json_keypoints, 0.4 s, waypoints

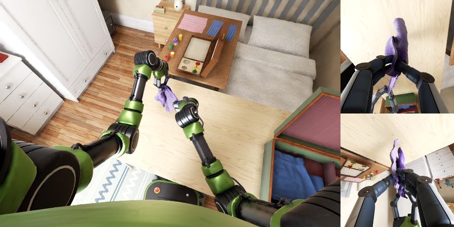R 556 31 280, 50 45 -74, -66 75 0, 0, tips 0 -10 146, 12 6 148, -12 6 148. L 650 124 296, -7 -12 -99, 83 -56 0, 0, tips 0 3 143, 12 -12 145, -12 -13 146. Base. Head 8 62. Camera 98 9 1029, 46 7 -88, 14 -99 0
{"right": {"points": [495.7, -22.9, 369.0, 562.9, 23.1, 280.3, 549.6, 38.1, 280.2], "thumb": [0.0, -9.8, 146.0], "index": [11.5, 5.6, 147.8], "middle": [-11.5, 6.4, 147.6]}, "left": {"points": [659.3, 138.0, 415.2, 658.6, 118.4, 296.4, 642.1, 129.7, 296.4], "thumb": [0.0, 3.3, 143.1], "index": [11.5, -12.4, 145.1], "middle": [-11.5, -13.5, 145.8]}, "base": [0.0, 0.0, 0.000], "head": [0.141, 1.083]}

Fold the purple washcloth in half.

{"right": {"points": [495.9, -23.8, 370.1, 562.4, 22.1, 280.9, 549.1, 37.0, 280.8], "thumb": [0.0, 21.8, 126.0], "index": [11.5, -20.5, 133.0], "middle": [-11.5, -18.5, 133.2]}, "left": {"points": [660.4, 138.6, 414.5, 659.8, 119.1, 295.7, 643.2, 130.3, 295.6], "thumb": [0.0, -20.0, 127.5], "index": [11.5, 5.6, 136.8], "middle": [-11.5, 8.2, 135.7]}}
